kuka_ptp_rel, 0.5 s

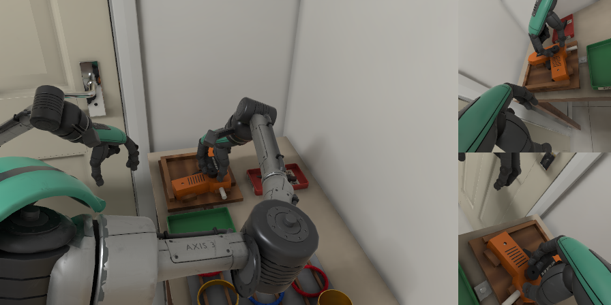R joints 75 39 -69 81 96 -65 -41, 563 -105 58, -2 -1 -100, 27 96 -2, 27, tips 15 26 125, 24 68 125, 7 67 125, -10 40 66, -22 39 59. L joints 41 30 -47 135 22 -103 51, 406 49 93, 0 0 -100, -98 18 0, 66, tips 15 -6 124, 24 -88 125, 7 -87 125, -10 -40 66, -21 -39 59. Torso joints 234. Base. Camera -71 -519 659, 70 41 -58, 53 -85 3

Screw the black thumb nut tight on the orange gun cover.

R: PTP_REL {A1 3.87, A2 -10.09, A3 -0.63, A4 -18.08, A5 7.97, A6 -16.56, A7 -30.41}
R: GRIP(2.7)
R: SET_thumb({thumb_x 2.3, thumb_y 21.9, thumb_z -7.3})
R: SET_index({index_x -1.5, index_y -10.0, index_z -2.8})
R: SET_middle({middle_x -1.0, middle_y -10.7, middle_z -4.0})
R: SET_ring({ring_x 0.1, ring_y -0.3, ring_z -2.8})
R: SET_little({little_x 0.8, little_y 1.0, little_z -3.1})
L: PTP_REL {A1 -0.01, A2 -0.05, A3 -0.13, A4 -0.02, A5 -0.12, A6 -0.01, A7 0.05}
L: GRIP(66.6)
